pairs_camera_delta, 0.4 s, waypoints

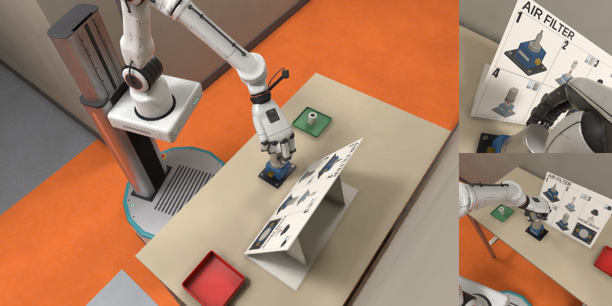R 165 -12 1200, 6 60 80, 45 70 -56, 45, tips 22 33 176, 34 99 178, 9 99 178, -14 61 79, -31 59 72. Base. Camera 1103, -9 -60 -80

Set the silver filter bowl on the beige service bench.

position x=-1 y=-2 z=-3 rotation rx=-0.1 ry=-0.6 rz=-1.9 grip=-15 thumb thumb_x=+0 thumb_y=+16 thumb_z=-4 index index_x=-1 index_y=-8 index_z=-2 middle middle_x=+0 middle_y=-7 middle_z=-2 ring ring_x=+0 ring_y=+0 ring_z=+0 little little_x=+1 little_y=-1 little_z=+0 | base forward=+0 left=+0 turn_left=+0.0
